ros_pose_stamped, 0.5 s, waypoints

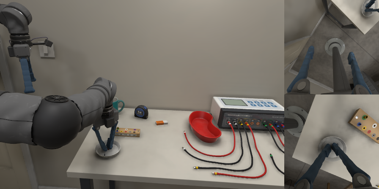R 574 -265 837, 0 0 -100, 99 -15 0, 6. L 416 11 1074, 0 0 -100, -35 -94 0, 124. Camera 201 -815 1347, 67 64 -39, 70 -72 2
right_pose: {position: {x: 0.5739, y: -0.2646, z: 0.8367}, orientation: {x: -0.757, y: -0.653, z: -0.001, w: 0.002}}
right_gripper: {position: 0.0059}
left_pose: {position: {x: 0.4158, y: 0.0107, z: 1.0743}, orientation: {x: 0.984, y: -0.179, z: 0.000, w: 0.001}}
left_gripper: {position: 0.1240}

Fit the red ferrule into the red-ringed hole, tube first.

right_pose: {position: {x: 0.5739, y: -0.2646, z: 0.8446}, orientation: {x: -0.761, y: -0.649, z: -0.001, w: 0.001}}
right_gripper: {position: 0.0080}
left_pose: {position: {x: 0.4157, y: 0.0106, z: 1.0743}, orientation: {x: 0.984, y: -0.179, z: 0.000, w: 0.001}}
